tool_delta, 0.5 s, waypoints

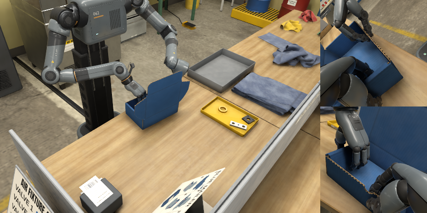R -57 929 1139, 14 97 21, 76 2 -64, 0, tips 17 40 122, 24 54 124, 6 52 124, -13 49 121. L 93 955 1174, 14 99 6, 79 -15 60, 33, tips 17 -31 122, 27 -81 125, 6 -82 125, -15 -78 121. Base. Camera 1804, 4 65 76, 100 -5 0

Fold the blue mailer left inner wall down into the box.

R497499507501500500501t502526487i499484493m500494497r500498499 L498503502502497498496t500498500i500504500m500501500r500501500 B500500500
